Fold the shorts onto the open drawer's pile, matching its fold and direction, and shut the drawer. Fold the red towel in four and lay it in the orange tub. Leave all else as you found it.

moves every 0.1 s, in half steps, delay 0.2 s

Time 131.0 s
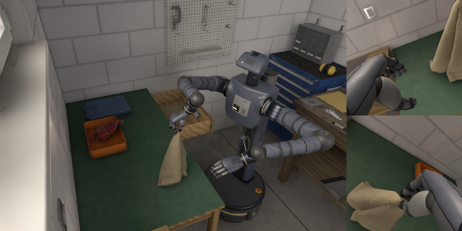C535 R508715517500600500401500488000t513539624i522551626m501550627r488547621l472549609e521682599 L561741473458588522586531540059t515490625i521416625m504415625r487415621l472413609e681694477

B459500499
B470500499
B482500500
hold
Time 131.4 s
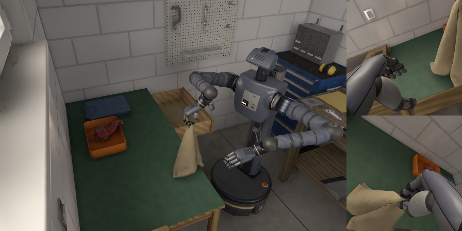C535 R526714531499600500401499488000t513539624i522551626m501550627r488547621l472549609e538682613 L579740487458588522586531540059t515490625i521416625m504415625r487415621l472413609e698694491

hold
hold
hold
hold
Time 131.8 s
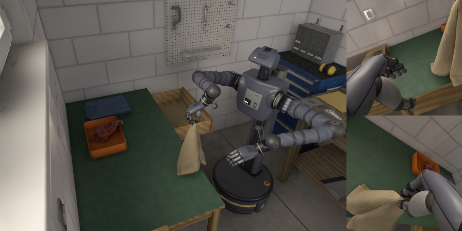C535 R529714534500600500401500488000t513539624i522551626m501550627r488547621l472549609e542682616 L582741490458588522586531540059t515490625i521416625m504415625r487415621l472413609e702694494

hold
hold
hold
hold
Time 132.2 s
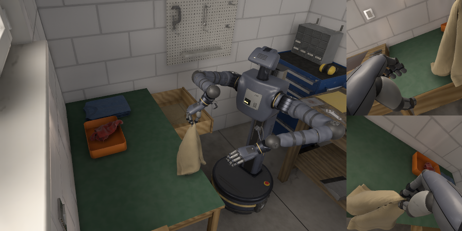C535 R529714534500600500401500488000t513539624i522551626m501550627r488547621l472549609e541682616 L582741490458588522586531540059t515490625i521416625m504415625r487415621l472413609e702694494

hold
hold
hold
hold
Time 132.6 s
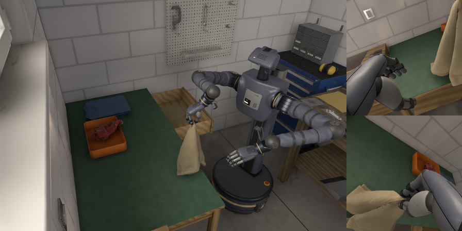C535 R529715534500600500401500488000t513539624i522551626m501550627r488547621l472549609e541682616 L582741490458588522586531540059t515490625i521416625m504415625r487415621l472413609e702694494

hold
hold
hold
hold
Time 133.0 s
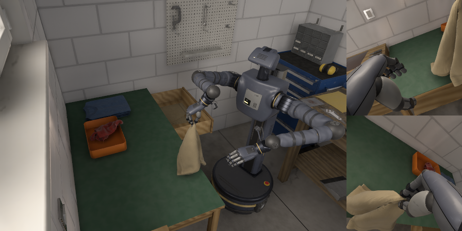C535 R529715534500600500401500488000t513539624i522551626m501550627r488547621l472549609e541682616 L582741490458588522586531540059t515490625i521416625m504415625r487415621l472413609e702694494

hold
hold
hold
hold
